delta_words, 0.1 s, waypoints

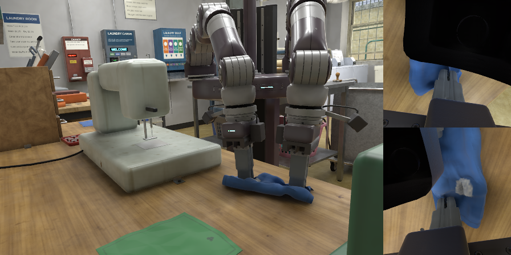R 105 234 557, 6 99 -9, -54 -4 -84, 2. L 195 234 500, -9 99 -5, 54 9 84, 2. Camera 1029, -1 21 98, 100 6 0

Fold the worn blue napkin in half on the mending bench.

R down 4 away 4 tipaway 1 open 1 L right 4 down 3 tipaway 1 tipright 1 open 2
